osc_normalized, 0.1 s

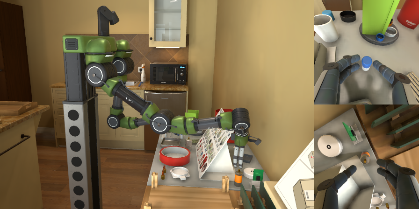R 747 -305 122, 0 -1 -100, -34 -94 1, 46, tips 0 -32 145, 12 31 146, -12 31 146. L 475 292 39, 23 73 -65, 95 -30 0, 29, tips 0 23 146, 12 -23 147, -12 -23 147. Base. Camera 485 -1459 656, -10 97 -23, 99 11 1

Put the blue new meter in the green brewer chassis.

[0.000, 0.000, 0.000, 0.000, 0.000, 0.000, 0.26, 0.000, 0.000, 0.000, 0.000, 0.000, 0.000, 0.000, 0.000, 0.000, 0.000, 0.000, 0.000, 0.000, 0.000, 0.000, 0.69, 0.000, -0.011, 0.000, 0.000, 0.009, 0.000, 0.000, 0.008, 0.000, 0.000, 0.000, 0.000]
